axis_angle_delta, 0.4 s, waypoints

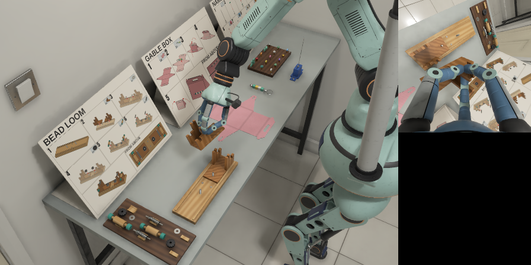R 376 319 181, 1 61 -80, 83 44 34, 4, tips 0 -9 145, 6 2 145, -12 7 146. Base. Camera -89 1095 1070, 38 -60 -71, -85 -53 0

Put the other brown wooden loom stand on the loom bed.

position: -4.6 11.2 -0.9; rotation: 0.43 -0.67 0.61 26.0; gripper: 0.0; thumb: 0.0 0.7 -0.4; index: -1.4 0.0 -0.7; middle: 1.7 -0.9 -1.0
